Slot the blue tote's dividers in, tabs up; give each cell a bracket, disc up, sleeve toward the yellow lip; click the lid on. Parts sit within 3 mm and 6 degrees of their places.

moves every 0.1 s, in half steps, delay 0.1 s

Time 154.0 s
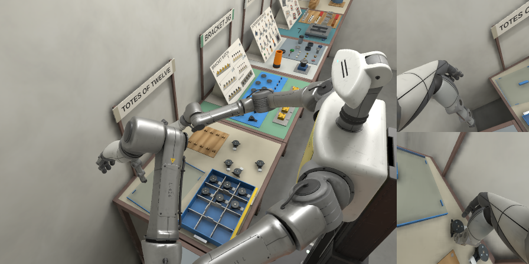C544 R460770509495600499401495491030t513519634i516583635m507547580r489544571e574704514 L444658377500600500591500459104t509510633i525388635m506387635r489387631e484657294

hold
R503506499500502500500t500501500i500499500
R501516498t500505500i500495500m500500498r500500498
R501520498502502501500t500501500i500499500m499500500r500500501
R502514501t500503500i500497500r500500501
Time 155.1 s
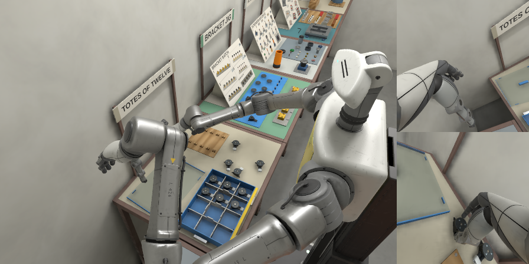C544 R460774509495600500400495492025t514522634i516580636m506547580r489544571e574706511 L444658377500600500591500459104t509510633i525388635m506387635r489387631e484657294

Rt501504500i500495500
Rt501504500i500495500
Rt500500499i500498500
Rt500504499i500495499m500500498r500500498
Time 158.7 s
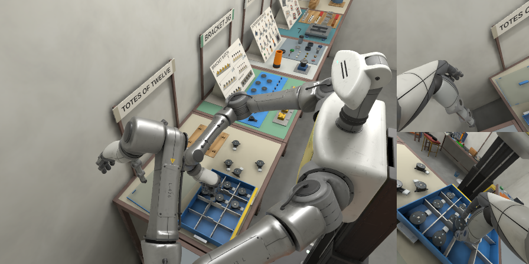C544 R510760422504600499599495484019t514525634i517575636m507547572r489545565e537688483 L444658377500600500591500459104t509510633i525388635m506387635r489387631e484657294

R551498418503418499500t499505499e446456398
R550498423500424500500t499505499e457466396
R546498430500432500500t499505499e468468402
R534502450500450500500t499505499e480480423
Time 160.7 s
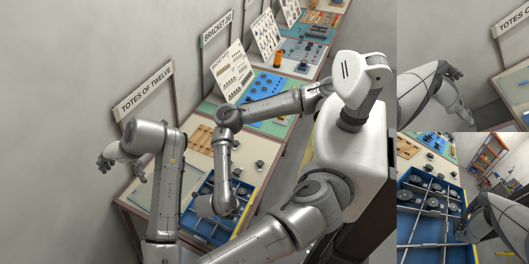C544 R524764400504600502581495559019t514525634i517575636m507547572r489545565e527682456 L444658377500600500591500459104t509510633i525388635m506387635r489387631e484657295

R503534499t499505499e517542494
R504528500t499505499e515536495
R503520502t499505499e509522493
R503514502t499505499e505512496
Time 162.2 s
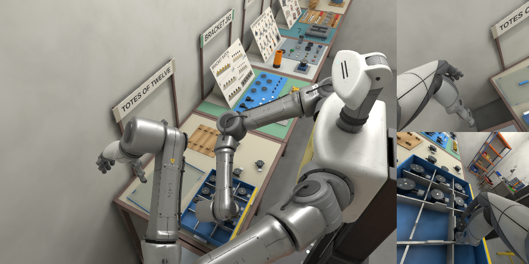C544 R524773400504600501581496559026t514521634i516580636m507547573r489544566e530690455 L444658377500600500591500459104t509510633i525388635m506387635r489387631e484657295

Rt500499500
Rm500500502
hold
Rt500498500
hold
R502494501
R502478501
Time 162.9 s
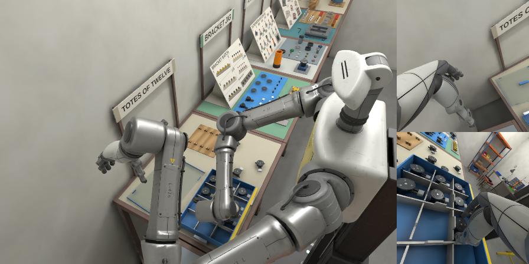C544 R524773400504600501581496559026t514521634i516581636m507547577r489544569e530689455 L444658377500600500591500459104t509510633i525388635m506387635r489387631e484657295

R502460504500502500500t500497500i500502500r500500501
R507446516498514499500m500500502r500500502e483452532
R513442533495528497500e486446559
R517460561491548495500m500500502e509470603
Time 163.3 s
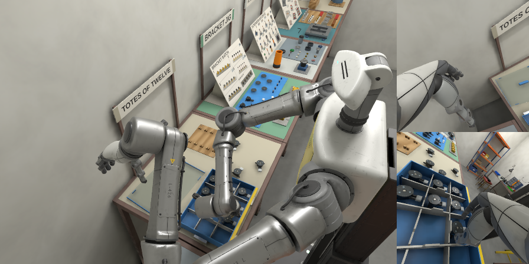C544 R525764402504600500585496553030t513519634i516583636m507547579r489544570e528681463 L444658377500600500591500459104t509510633i525388635m506387635r489387631e484657295

R524486582488566493500r500500501e538500636
R526498592487576495500e567524654
R526500592486576496500e586528653
R529502592485576498500
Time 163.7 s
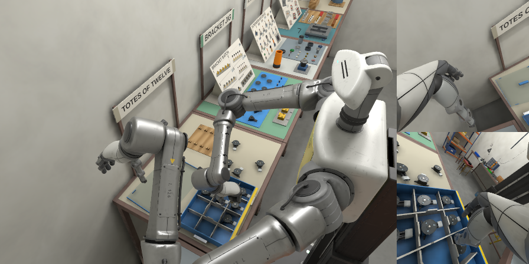C544 R529761418504599490599497510030t513518634i516583636m507547580r489544571e540683493 L444658377500600500591500459104t509510633i525388635m506387635r489387631e484657294

R530500590486576501500
R530500590487576502500
R530502590486576503500
R530502590487576506500
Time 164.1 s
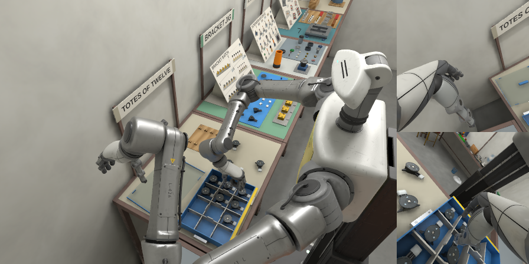C544 R534761436495598481590496457030t513518634i516583636m507547580r489544571e566684521 L444658377500600500591500459104t509510633i525388635m506387635r489387631e484657294

R531500588489576507500e654482589
R532500587489576510500e654474573
R530504583491574511500e651474555
R527522572494564510500e627484533
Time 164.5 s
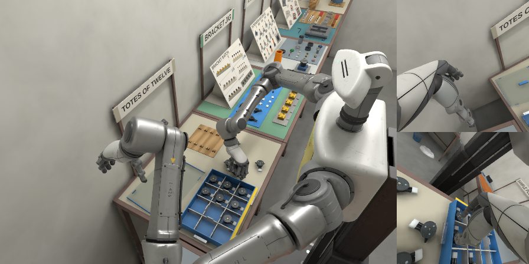C544 R539761454478596481554495416030t513518634i516583636m507547580r489544571e598679537 L444658377500600500591500459104t509510633i525388635m506387635r489387631e484657294

R520538556495550509500
R512544530496528507500
R505538512500510504500
R502524501
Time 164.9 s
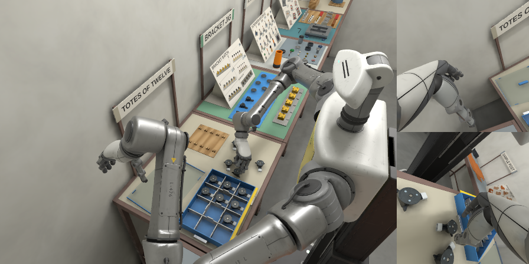C544 R542768464468594486527495404030t513518634i516583636m507547580r489544571e611681538 L444658377500600500591500459104t509510633i525388635m506387635r489387631e484657294

hold
hold
hold
hold
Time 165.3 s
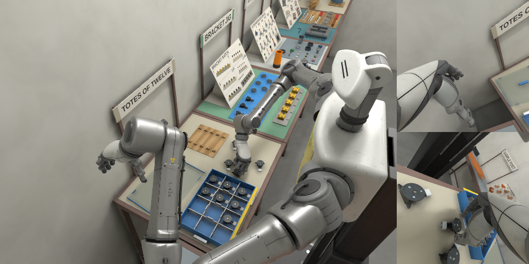C544 R542770464468594486527495404030t513518634i516583636m507547580r489544571e611681538 L444658377500600500591500459104t509510633i525388635m506387635r489387631e484657294

hold
hold
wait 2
R502498497
hold
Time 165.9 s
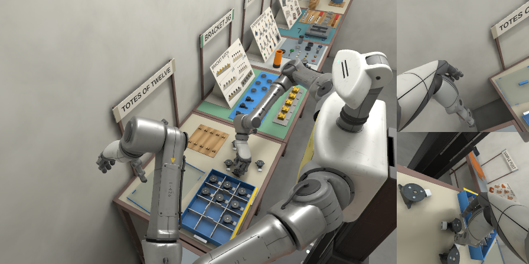C544 R542770464468594486527495404030t513518634i516583636m507547580r489544571e611681538 L444658377500600500591500459104t509510633i525388635m506387635r489387631e484657294

R501500498
hold
hold
R501506498t500501500i500498500
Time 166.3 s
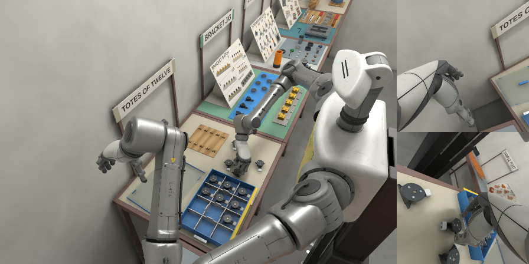C544 R542771464468594486527495404030t513518634i516583636m507547580r489544571e611682538 L444658377500600500591500459104t509510633i525388635m506387635r489387631e484657294

R501514498t500502500i500497500
R503518499t500505499i500494499m500500498r500500497
R503514499500502500500t500502500i499499500m500500501r500499500
R501508498i500501500m500500501r500500501
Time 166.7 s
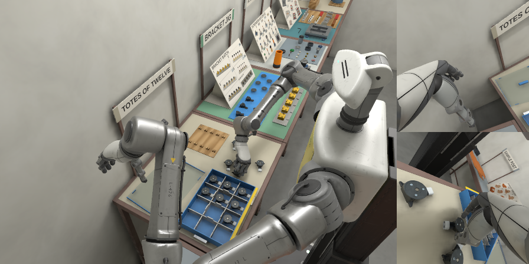C544 R542774464468594486527495404025t514522633i516579635m507547579r489543570e611684537 L444658377500600500591500459104t509510633i525388635m506387635r489387631e484657294

R501502498500500500500
hold
Rt500501500i500498500
Rt501504500i500495500
hold
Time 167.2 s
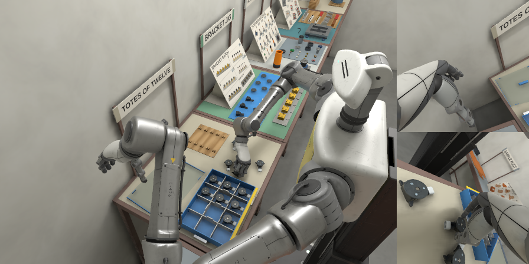C544 R542774464468594486527495404024t514522634i517579635m507547580r489544572e611684537 L444658377500600500591500459104t509510633i525388635m506387635r489387631e484657294

Rt501504500i500495500
Rt501503500i500495500
Rt500501500i500498500
Rt500504499i500496499m500500497r500500497
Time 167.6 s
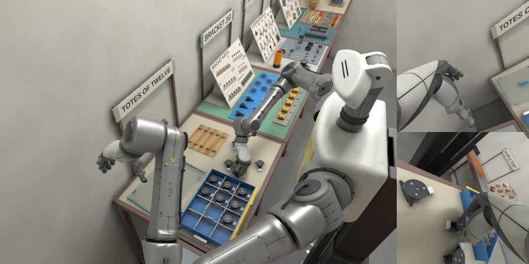C544 R542774464468594486527495404021t514524634i517576636m507547580r489544572e611684537 L444658377500600500591500459104t509510633i525388635m506387635r489387631e484657294

Rt500504499
Rt500506499i500494499m500500496r500500497
Rt500506499m500500497r500500497
Rt500506499m500500497r500500497
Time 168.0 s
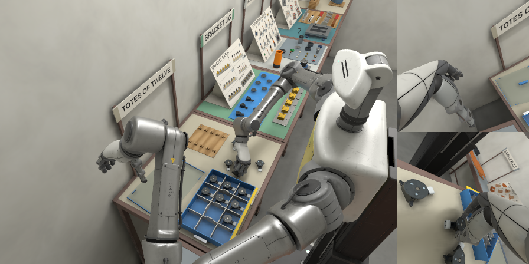C544 R542774464468594486527495404020t514525634i516575636m507547576r489544568e611684537 L444658377500600500591500459104t509510633i525388635m506387635r489387631e484657294

R503496499t500505500m500500497r500501497
R503480499
R501460498
R497436493500504500500
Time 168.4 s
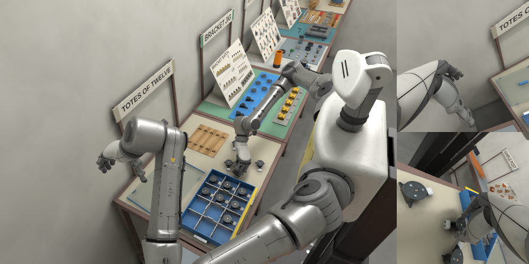C544 R542770464468594486527495404020t514525634i516575636m507547573r489545565e611682538 L444658377500600500591500459104t509510633i525388635m506387635r489387631e484657294

R490428482500512500500
R472448449501534498500t500506499m500501500
R456478413501554498500
R444492390499566502500t500506499e512658428
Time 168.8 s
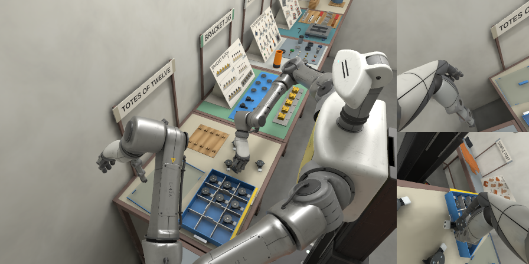C544 R536760455468595495505496400020t514525634i516575636m507548573r489545565e611686536 L444658377500600500591500459104t509510633i525388635m506387635r489387631e484657294

R439494387500572504500t500505499e516694386
R437496391500576504500t500505499
R437498391500576504500t500505499
R437498391501576505500t499505499
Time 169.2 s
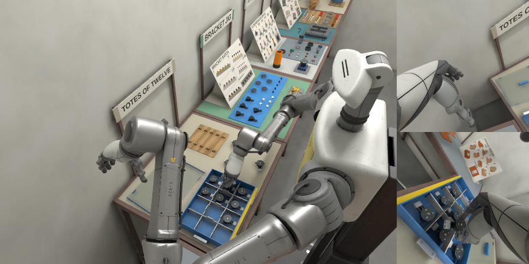C544 R523760433469595511455495411020t514525634i516575636m507548573r489545565e611724509 L444658377500600500591500459104t509510633i525388635m506387635r489387631e484657294

R439498392502574504500t499505499
R444498399502568504500t499505499
R452498413503558502500t499505499
R466502436502542501500t499505499
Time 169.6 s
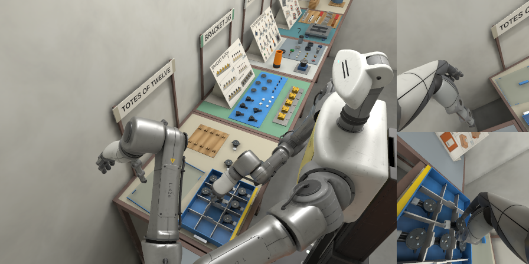C544 R511760413478594525418496442020t514525634i516575636m507548573r489545565e604743469 L444658377500600500591500459104t509510633i525388635m506387635r489387631e484657294

R481506461501526503500t499505499
R494506483501512503500t499505499
Rt499505499
Rt499505499
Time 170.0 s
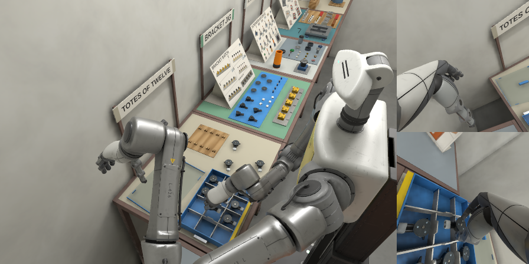C544 R508761408480594528412496453020t514525634i516575636m507548573r489545565e602744459 L444658377500600500591500459104t509510633i525388635m506387635r489387631e484657295

Rt499505499
Rt499505499
Rt499505499
Rt499505499
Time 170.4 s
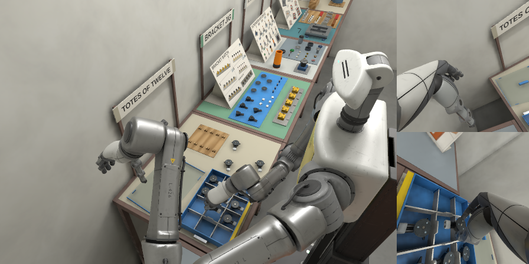C544 R508761408480594528412495452020t514525634i516575636m507548573r489545565e602744459 L444658377500600500591500459104t509510633i525388635m506387635r489387631e484657294

Rt498505499
Rt498505499i501494499
Rt498505499
Rt498505499
Rt498505499
Rt499506499
R502498504t498506499
Rt498506499
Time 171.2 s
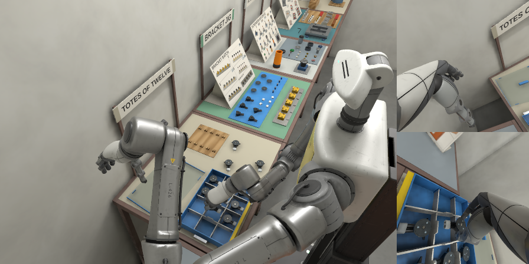C544 R508761408480594528412496452020t514525634i516575636m507548573r489545565e602744459 L444658377500600500591500459104t509510633i525388635m506387635r489387631e484657295

Rt498505499
Rt498505499
Rt498505499
R502506501500498500500t498506499
R502518501501494498500t498506499
R503530502502492497500t498506499
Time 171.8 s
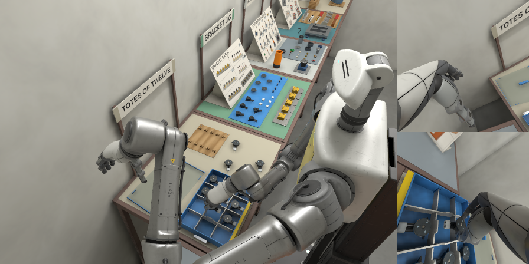C544 R508762408480594528413496451020t514525634i516575636m507548573r489545565e602744460 L444658377500600500591500459104t509510633i525388635m506387635r489387631e484657295

R503536502t498505499
R502536501t498505499
R503532502t498505499
R504524500t498506499
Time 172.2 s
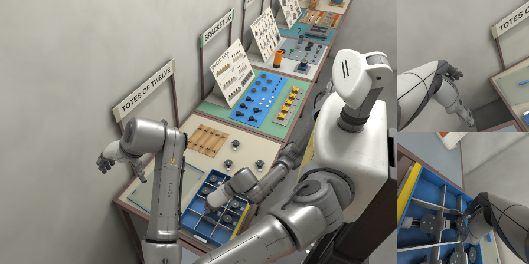C544 R508769409481594528414498449020t514525634i516575636m507548573r489545565e604744461 L444658377500600500591500459104t509510633i525388635m506387635r489387631e484657295

R503516499t498506499
R502510501t498505499
R502506501t498505499
Rt499503499i500497499
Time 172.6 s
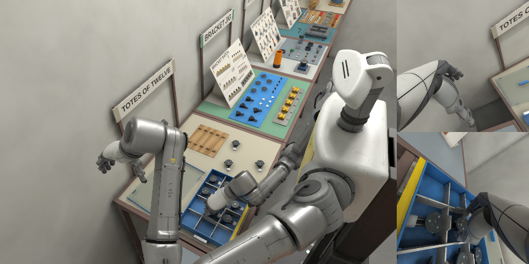C544 R508773409481594528414498449020t514525634i516575636m507548573r489545565e605744461 L444658377500600500591500459104t509510633i525388635m506387635r489387631e484657294

Rt500501500i500501500
Rt500499500
Ri500501500
Rt500499500i500501500
